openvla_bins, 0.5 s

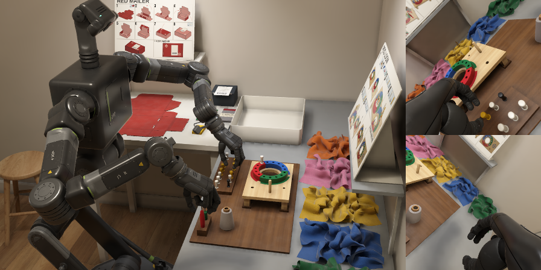R -4 208 1403, 5 89 46, 100 -2 -7, 30, tips 15 24 124, 23 69 126, 6 69 125, -10 40 66, -21 39 59. L 105 108 1855, 6 89 46, -88 -17 44, 22, tips 15 -28 124, 24 -65 126, 6 -65 125, -10 -40 66, -21 -39 59. Base. Camera 1039, -5 -89 -46

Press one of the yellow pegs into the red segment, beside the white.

128 128 128 128 128 128 78 128 128 128 128 128 128 128 128 128 128 128 128 128 128 128 128 136 132 128 131 130 59 128 128 128 128 128 128 128 128 128 128 128 128 128 128 128 128 128 128
